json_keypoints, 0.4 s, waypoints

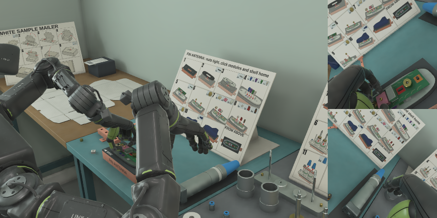R 409 -274 152, 0 1 -100, 98 18 1, 96, tips 15 -12 123, 21 106 124, 4 106 125, -13 107 122, -28 104 102. L 409 19 51, 0 -4 -100, -100 0 0, 10, tips 17 -30 106, 18 -63 108, 6 -45 63, -10 -43 56, -22 -42 51. Base. Camera -93 -928 641, 53 75 -40, 80 -59 -6
{"right": {"points": [408.9, -275.5, 272.4, 352.4, -284.8, 152.1, 466.5, -264.2, 152.8], "thumb": [15.0, -12.1, 123.1], "index": [21.1, 105.7, 124.2], "middle": [3.9, 106.3, 125.3], "ring": [-12.5, 106.7, 121.6], "little": [-28.2, 104.4, 102.2]}, "left": {"points": [409.2, 23.8, 170.5, 394.4, 18.5, 50.7, 424.1, 18.5, 50.7], "thumb": [17.5, -29.6, 106.4], "index": [17.9, -63.4, 108.3], "middle": [6.2, -45.2, 62.9], "ring": [-9.8, -43.0, 55.7], "little": [-22.0, -42.2, 50.6]}, "base": [0.0, 0.0, 0.000]}

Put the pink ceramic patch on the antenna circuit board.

{"right": {"points": [409.1, -275.4, 272.4, 352.5, -284.7, 152.1, 466.7, -264.1, 152.7], "thumb": [14.9, -12.0, 123.1]}, "left": {"points": [409.8, 23.6, 169.3, 389.4, 18.3, 49.4, 430.3, 18.3, 49.4], "thumb": [16.5, -22.6, 105.8], "index": [17.0, -71.6, 107.3], "middle": [6.2, -45.0, 69.3], "ring": [-9.8, -41.3, 61.5], "little": [-21.5, -39.9, 55.3]}, "base": [0.2, 0.0, 0.000]}
